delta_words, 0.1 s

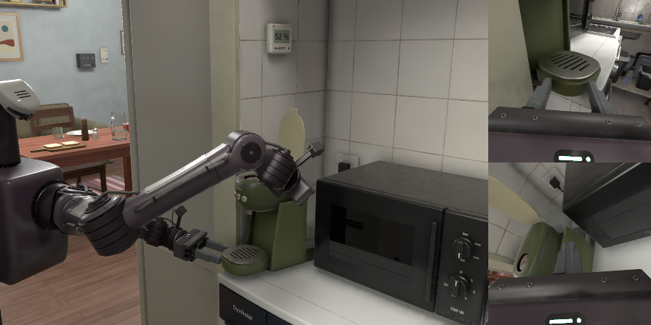R 127 323 1084, 32 43 84, 63 57 -53, 0. L -65 556 1222, 92 17 -36, -37 0 -93, 57. Camera 588, 0 23 97, 100 1 0

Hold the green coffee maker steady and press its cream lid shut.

R right 25 up 48 away 7 tipaway 6 ccw 2 tipright 2 L right 2 down 1 tipaway 0 close 9
